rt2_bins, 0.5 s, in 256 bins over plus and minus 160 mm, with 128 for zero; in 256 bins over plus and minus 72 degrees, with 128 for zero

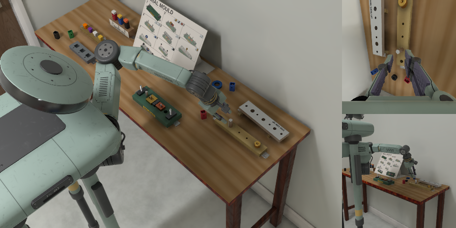R 685 -110 112, 41 -10 -91, -91 -2 -41, 29. Base. Camera -108 -880 1437, 37 53 -76, 75 -66 -9

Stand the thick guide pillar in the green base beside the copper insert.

0 146 124 114 136 157 130 193 128 128 128
